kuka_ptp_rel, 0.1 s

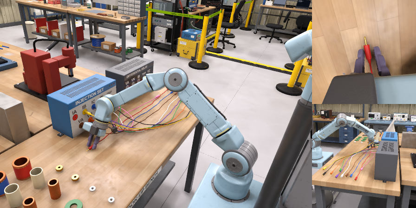R joints 8 49 36 82 -10 53 -91, 646 219 895, 2 50 -86, 100 -3 1, 22. Torso joints 447. Camera 37 811 1596, 40 -77 -50, -87 -49 6

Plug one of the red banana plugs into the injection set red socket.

PTP_REL {A1 0.02, A2 -0.03, A3 0.05, A4 0.07, A5 0.03, A6 0.05, A7 0.00}
GRIP(0.0)
